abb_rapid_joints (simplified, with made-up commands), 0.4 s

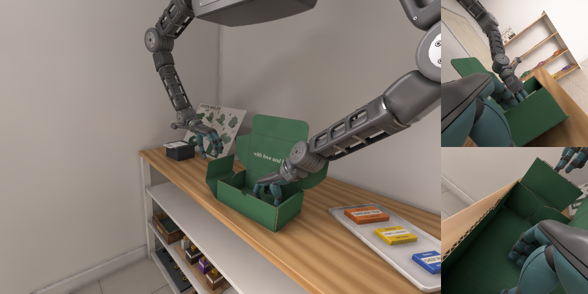R joints -9 39 -75 89 33 -16 -42, 36 -83 797, -1 -1 -100, -4 100 -1, 42, tips 15 16 124, 24 74 125, 6 73 124, -10 42 60. L joints -21 63 -64 96 -16 35 11, 21 190 908, 2 -47 -88, -3 88 -47, 77, tips 15 0 124, 24 -90 125, 6 -94 125, -10 -40 66. Torso joints 720. Base. Camera -508 -445 1185, 65 71 -29, 74 -67 3
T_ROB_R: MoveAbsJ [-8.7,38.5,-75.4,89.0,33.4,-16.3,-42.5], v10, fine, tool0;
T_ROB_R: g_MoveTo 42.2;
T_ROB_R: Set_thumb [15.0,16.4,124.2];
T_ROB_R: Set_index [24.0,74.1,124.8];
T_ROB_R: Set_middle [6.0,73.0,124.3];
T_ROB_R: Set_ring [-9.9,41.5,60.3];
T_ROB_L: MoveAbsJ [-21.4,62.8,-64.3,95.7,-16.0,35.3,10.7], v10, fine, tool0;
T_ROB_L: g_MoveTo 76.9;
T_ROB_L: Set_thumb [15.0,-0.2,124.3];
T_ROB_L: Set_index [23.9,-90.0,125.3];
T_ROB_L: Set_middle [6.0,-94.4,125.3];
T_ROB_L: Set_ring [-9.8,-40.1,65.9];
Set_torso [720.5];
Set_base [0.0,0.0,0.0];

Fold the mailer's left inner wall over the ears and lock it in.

T_ROB_R: MoveAbsJ [-7.4,38.1,-77.3,86.8,35.2,-14.1,-43.5], v30, fine, tool0;
T_ROB_R: g_MoveTo 27.0;
T_ROB_R: Set_thumb [15.0,22.6,124.1];
T_ROB_R: Set_index [23.2,73.0,124.9];
T_ROB_R: Set_middle [6.0,73.1,124.3];
T_ROB_R: Set_ring [-9.9,41.9,60.0];
T_ROB_L: MoveAbsJ [-19.6,55.9,-63.9,81.6,-15.3,50.1,8.7], v150, fine, tool0;
T_ROB_L: g_MoveTo 43.3;
T_ROB_L: Set_thumb [15.1,-18.4,124.4];
T_ROB_L: Set_index [23.9,-75.1,125.6];
T_ROB_L: Set_middle [6.0,-75.0,125.4];
T_ROB_L: Set_ring [-9.8,-40.1,66.0];
Set_torso [719.6];
Set_base [0.0,0.1,0.0];
